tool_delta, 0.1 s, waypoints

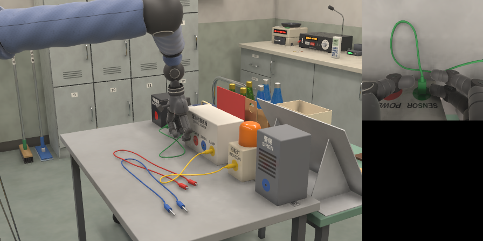R -8 578 1605, 9 99 5, -40 -1 92, 26, tips 0 -25 159, 15 24 160, -15 24 160. Camera 620, -1 30 95, 100 2 0

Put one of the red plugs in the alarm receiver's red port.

R519498468500500501499t500500500i500500500m500500500
